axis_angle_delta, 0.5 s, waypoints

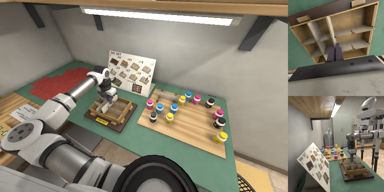R 637 351 97, -5 1 -100, -18 -98 0, 2. Base. Head 14 46. Camera 248 19 623, 68 17 -72, 24 -97 0

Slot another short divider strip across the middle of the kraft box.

position: -0.2 0.1 -3.1; rotation: -0.16 -0.99 -0.04 2.5; gripper: 0.3
base: 0.0 0.0 0.0
